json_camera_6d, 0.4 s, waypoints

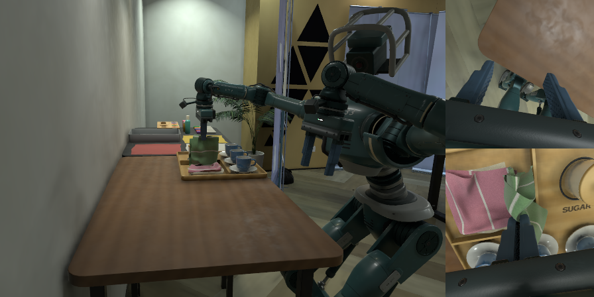R -79 -47 1408, -4 96 29, -26 -29 92, 3. L 221 40 802, -19 97 17, -50 -25 83, 66. Base. Camera 1185, 2 -98 -21
{"right": {"position": [-0.079, -0.047, 1.408], "rotation": [-0.966, 0.041, -0.255, -0.255, -0.288, 0.923], "gripper": 0.003}, "left": {"position": [0.221, 0.040, 0.802], "rotation": [-0.846, -0.067, -0.529, -0.500, -0.246, 0.830], "gripper": 0.066}, "base": [0.000, 0.000, 0.000]}

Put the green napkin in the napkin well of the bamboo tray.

{"right": {"position": [-0.073, 0.013, 1.348], "rotation": [-0.981, 0.020, -0.190, -0.167, -0.577, 0.799], "gripper": 0.005}, "left": {"position": [0.221, 0.040, 0.802], "rotation": [-0.846, -0.068, -0.529, -0.500, -0.246, 0.830], "gripper": 0.066}, "base": [0.000, 0.000, 0.000]}
